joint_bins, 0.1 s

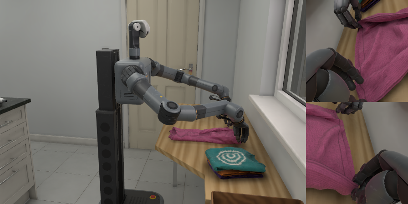R joints 46 45 -48 85 73 -53 -22, 659 -133 39, 5 -2 -100, 54 84 1, 0, tips 17 47 119, 25 59 124, 6 57 124, -13 54 121. L joints 52 53 -58 88 92 -48 -30, 632 126 47, 2 -5 -100, -42 90 -6, 26, tips 16 -26 122, 25 -69 126, 6 -67 125, -14 -67 121. Torso joints 639. Base. Camera 377 -1522 614, -14 96 -26, 99 14 0

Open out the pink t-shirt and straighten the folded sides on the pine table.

128 128 128 128 128 128 128 0 128 128 128 128 128 128 128 128 128 128 128 128 127 128 129 129 130 127 124 83 128 129 128 128 127 128 128 127 128 128 127 128 128 128 128 128
